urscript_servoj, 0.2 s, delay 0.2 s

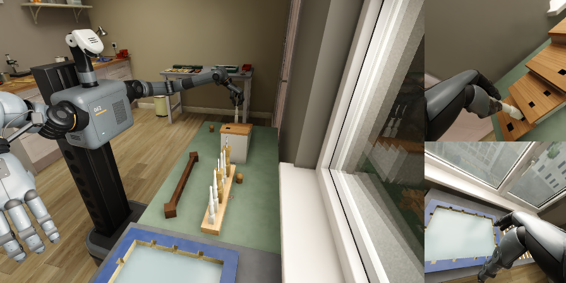R joints 43 134 -41 111 108 -54 34, 471 -546 383, 0 0 -100, 91 -42 0, 96, tips 17 -13 122, 29 106 123, 6 107 125, -18 107 121. L joints 9 75 9 88 72 -68 1, 564 596 219, 4 2 -100, -100 -6 -4, 4, tips 17 -37 124, 24 -57 124, 6 -59 125, -14 -43 57. Torso joints 575. Base. Camera 872 -682 703, -30 81 -50, 94 34 -2
servoj([0.7437, 2.3404, -0.7105, 1.9403, 1.8799, -0.9497, 0.5892]) # right
rq_move(0) # right
set_thumb([0.017, -0.013, 0.122]) # right
set_index([0.029, 0.106, 0.123]) # right
set_middle([0.006, 0.107, 0.125]) # right
set_ring([-0.018, 0.107, 0.121]) # right
servoj([0.1616, 1.3063, 0.1637, 1.5326, 1.2581, -1.1825, 0.0242]) # left
rq_move(243) # left
set_thumb([0.017, -0.037, 0.124]) # left
set_index([0.024, -0.057, 0.124]) # left
set_middle([0.006, -0.059, 0.125]) # left
set_ring([-0.014, -0.043, 0.057]) # left
set_torso([0.575])
set_base([0.000, 0.000, 0.0000])

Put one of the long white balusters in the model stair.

set_index([0.029, 0.106, 0.124]) # right
servoj([0.1550, 1.3030, 0.1766, 1.5243, 1.3009, -1.1852, -0.0883]) # left
rq_move(255) # left
set_thumb([0.017, -0.047, 0.121]) # left
set_index([0.024, -0.053, 0.123]) # left
set_middle([0.006, -0.052, 0.122]) # left
set_ring([-0.013, -0.042, 0.056]) # left
